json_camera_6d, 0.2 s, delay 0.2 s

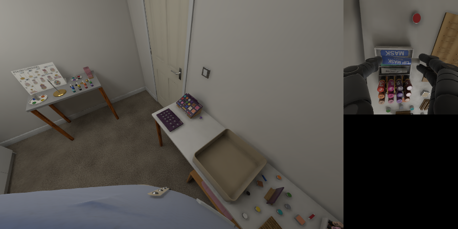R 993 722 519, -8 71 70, -77 41 -50, 92, tips 0 -59 177, 15 56 178, -15 55 178. Base. Camera 965, -1 -65 -76
{"arm": {"position": [0.993, 0.722, 0.519], "rotation": [0.638, 0.578, -0.509, -0.766, 0.408, -0.497], "gripper": 0.092, "thumb": [0.000, -0.059, 0.177], "index": [0.015, 0.056, 0.178], "middle": [-0.015, 0.055, 0.178]}, "base": [0.000, 0.000, 0.000]}

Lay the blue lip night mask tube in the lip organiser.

{"arm": {"position": [0.995, 0.730, 0.526], "rotation": [0.647, 0.568, -0.509, -0.759, 0.419, -0.498], "gripper": 0.077, "thumb": [0.000, -0.053, 0.177], "index": [0.015, 0.051, 0.178], "middle": [-0.015, 0.051, 0.178]}, "base": [0.000, 0.000, 0.000]}
